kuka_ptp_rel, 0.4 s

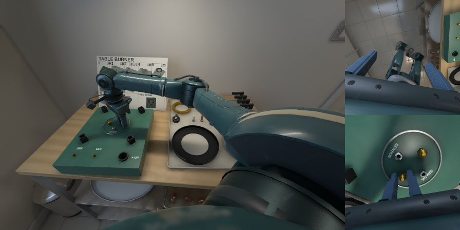R joints 78 27 -75 71 77 -95 -54, 564 -165 932, 0 1 -100, 99 11 0, 21. L joints 155 57 -116 116 -48 104 -104, 309 251 1210, 0 0 -100, 34 -94 0, 110. Torso joints 397. Base. Head -41 40. Camera 94 -56 1335, 58 -50 -64, -65 -76 0

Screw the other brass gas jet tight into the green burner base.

R: PTP_REL {A1 1.15, A2 0.40, A3 -2.34, A4 0.37, A5 1.37, A6 1.44, A7 -45.63}
L: PTP_REL {A1 -0.06, A2 0.06, A3 -0.05, A4 0.15, A5 -0.09, A6 -0.12, A7 0.03}
SET_torso({t1 1.0})
